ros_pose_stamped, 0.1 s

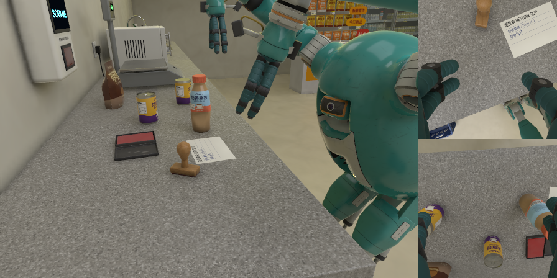R 461 -200 234, 0 0 -100, 0 100 0, 126, tips 0 -75 146, 12 74 147, -12 74 147. L 484 233 171, 33 -19 -93, -38 -92 6, 72, tips 0 48 146, 12 -40 147, -12 -40 147. Camera 654 757 325, -15 -91 -39, -98 18 -3
right_pose: {position: {x: 0.4607, y: -0.2004, z: 0.2342}, orientation: {x: 0.000, y: 1.000, z: 0.000, w: 0.001}}
right_gripper: {position: 0.1261}
right_thumb: {thumb_x: 0.0000, thumb_y: -0.0749, thumb_z: 0.1456}
right_index: {index_x: 0.0115, index_y: 0.0736, index_z: 0.1467}
right_middle: {middle_x: -0.0115, middle_y: 0.0736, middle_z: 0.1467}
left_pose: {position: {x: 0.4840, y: 0.2328, z: 0.1709}, orientation: {x: 0.963, y: -0.187, z: 0.182, w: 0.064}}
left_gripper: {position: 0.0716}
left_thumb: {thumb_x: 0.0000, thumb_y: 0.0485, thumb_z: 0.1461}
left_index: {index_x: 0.0115, index_y: -0.0402, index_z: 0.1469}
left_middle: {middle_x: -0.0115, middle_y: -0.0402, middle_z: 0.1469}

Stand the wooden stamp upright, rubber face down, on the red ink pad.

right_pose: {position: {x: 0.4609, y: -0.2003, z: 0.2340}, orientation: {x: 0.000, y: 1.000, z: 0.000, w: 0.000}}
left_pose: {position: {x: 0.5186, y: 0.2267, z: 0.1544}, orientation: {x: 0.939, y: -0.237, z: 0.237, w: 0.081}}
left_gripper: {position: 0.0603}
left_thumb: {thumb_x: 0.0000, thumb_y: 0.0395, thumb_z: 0.1461}
left_index: {index_x: 0.0115, index_y: -0.0371, index_z: 0.1469}
left_middle: {middle_x: -0.0115, middle_y: -0.0371, middle_z: 0.1469}
